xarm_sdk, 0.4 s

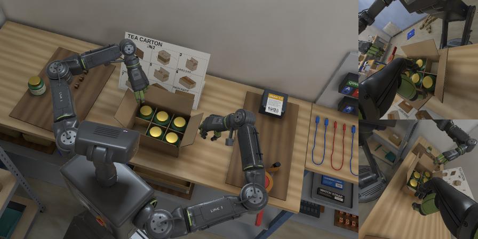R 473 -94 244, -1 0 -100, -32 95 0, 18, tips 15 30 125, 21 63 125, 4 63 125, -12 64 121, -28 66 109. L 437 287 210, 8 -2 -100, 43 90 2, 62, tips 15 -8 125, 24 -85 126, 7 -85 126, -10 -40 62, -22 -39 56. Base. Camera -219 -421 1582, 43 30 -85, 66 -75 7
right.set_servo_cartesian([472.6, -93.7, 243.9, 179.9, -0.3, -161.3])
right.set_gripper_position(158)
right.move_thumb(14.8, 30.4, 124.7)
right.move_index(21.2, 63.0, 125.4)
right.move_middle(3.9, 63.4, 124.9)
right.move_ring(-12.2, 64.4, 121.4)
right.move_little(-28.1, 66.3, 109.5)
left.set_servo_cartesian([437.1, 287.0, 210.3, 178.8, 4.8, 154.2])
left.set_gripper_position(553)
left.move_thumb(14.9, -7.9, 124.7)
left.move_index(24.3, -85.2, 125.5)
left.move_middle(6.6, -85.4, 125.5)
left.move_ring(-10.1, -40.3, 62.0)
left.move_little(-21.5, -39.4, 56.4)
base.move(0.0, 0.0, 0.0)

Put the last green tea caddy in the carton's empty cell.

right.set_servo_cartesian([472.4, -91.8, 244.9, 179.9, -0.3, -161.2])
right.move_thumb(14.7, 30.3, 124.5)
right.move_index(21.1, 62.9, 125.5)
right.move_middle(3.9, 63.6, 125.0)
right.move_ring(-12.2, 64.8, 121.4)
right.move_little(-27.9, 67.0, 109.4)
left.set_servo_cartesian([397.4, 398.5, 224.7, 179.2, 4.5, 157.6])
left.move_thumb(15.4, -8.0, 124.8)
left.move_index(23.3, -85.3, 125.5)
left.move_middle(6.6, -85.2, 125.6)
left.move_ring(-10.1, -40.4, 64.9)
left.move_little(-21.5, -39.4, 58.4)
base.move(0.1, 0.0, 0.0)
